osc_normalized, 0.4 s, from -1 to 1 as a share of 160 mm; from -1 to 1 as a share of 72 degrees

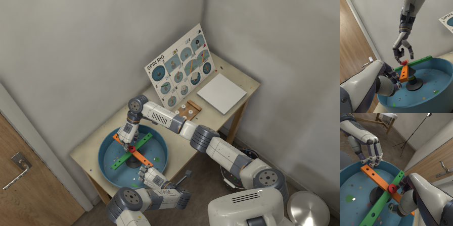R 656 -120 134, 0 0 -100, -17 98 0, 29, tips 15 17 124, 14 78 126, 7 43 74, -10 40 66, -21 39 60. L 521 -85 105, 67 -9 -74, -74 -20 -64, 3, tips 15 -38 124, 21 -56 125, 4 -56 125, -12 -56 122, -27 -58 109. Camera 88 241 1470, 35 -39 -85, -74 -67 0

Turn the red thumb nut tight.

[0.005, -0.127, 0.000, 0.000, 0.000, 0.000, 0.43, 0.000, 0.000, 0.000, 0.005, -0.008, -0.006, 0.000, 0.000, 0.000, 0.000, 0.000, 0.000, 0.000, 0.000, 0.000, 0.000, 0.000, 0.000, 0.000, 0.000, 0.000, 0.94, 0.000, 0.000, 0.000, 0.000, 0.000, 0.000, 0.000, 0.000, 0.000, 0.000, 0.000, 0.000, 0.000, 0.000, 0.000]
